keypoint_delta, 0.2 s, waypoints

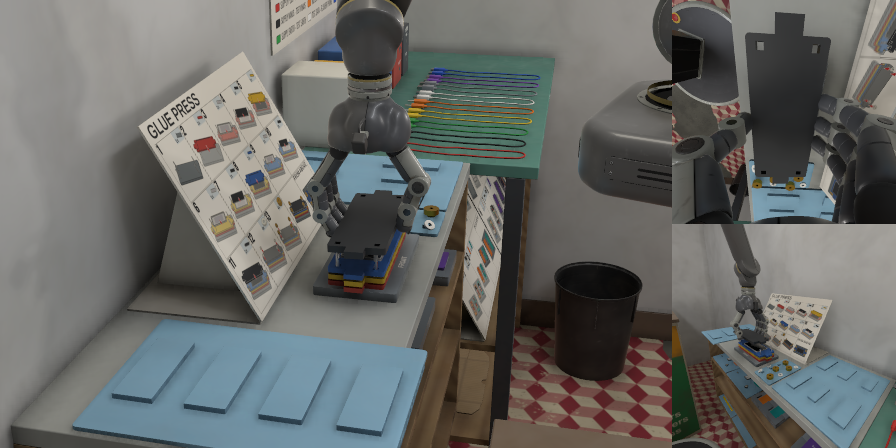R 43 519 1243, 0 100 0, -97 0 23, 74, tips 0 -50 176, 30 48 178, 0 48 178, -30 48 178. Base. Camera 616, 0 39 92, 100 1 0

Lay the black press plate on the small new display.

R499502526485501505514501499t500521497i500487499m500489499r500489499 B500500500
